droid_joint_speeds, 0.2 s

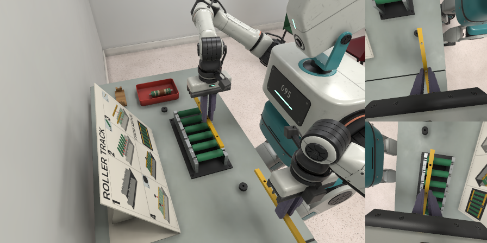R joints 122 28 -98 108 -60 89 -14, 367 -79 919, -1 0 -100, 100 3 -1, 12. L joints 132 73 -101 130 -61 104 -28, 294 293 922, 0 0 -100, -100 -4 0, 12. Torso joints 204. Base. Camera 588 496 1495, -16 -70 -70, -97 25 -3

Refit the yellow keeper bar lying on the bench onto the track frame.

[-0.24, -0.27, -0.07, -0.95, -0.21, 0.18, -0.64, 1.00, 0.00, 0.00, 0.00, 0.00, 0.00, 0.00, 0.00, 1.00, 0.000, 0.000, 0.000, 0.00]
